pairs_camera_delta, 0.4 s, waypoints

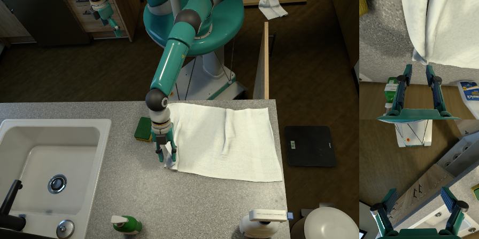R -281 -376 1121, 15 48 86, 64 62 -46, 96. L -43 135 961, 12 84 53, 99 -6 -13, 34. Camera 1821, -15 -48 -86

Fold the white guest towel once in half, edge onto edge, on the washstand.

R: position x=+0 y=+0 z=+0 | L: position x=+9 y=-2 z=+35 rotation rx=+2.3 ry=-5.3 rz=-9.1 grip=-5
